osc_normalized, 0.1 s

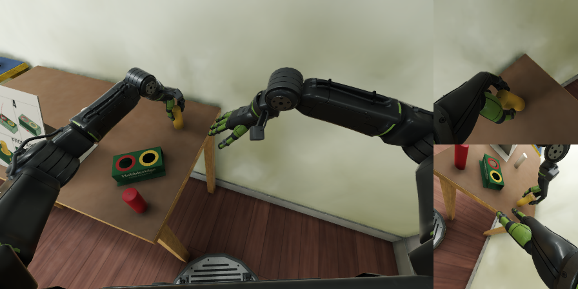R 444 -93 142, 0 -22 -98, 51 84 -19, 48, tips 69 88 87, 34 145 95, 6 155 100, -23 148 93, -49 123 83. L 651 137 79, 0 0 -100, -92 40 0, 42, tips 15 -17 125, 24 -74 125, 6 -74 125, -10 -41 66, -22 -39 60. Base. Camera 100 -3 574, 62 -2 -79, -3 -100 0

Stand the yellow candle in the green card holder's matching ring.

[0.000, 0.000, 0.000, 0.000, 0.000, 0.000, 0.01, 0.000, 0.000, 0.000, 0.000, 0.000, 0.000, 0.000, 0.000, 0.000, 0.000, 0.000, 0.000, 0.000, 0.000, 0.000, 0.000, 0.000, 0.000, 0.000, 0.000, 0.000, 0.30, 0.000, -0.013, 0.000, 0.000, 0.009, 0.000, 0.000, 0.009, 0.000, 0.000, 0.000, 0.000, 0.000, 0.000, 0.000, 0.000, 0.000, 0.000]
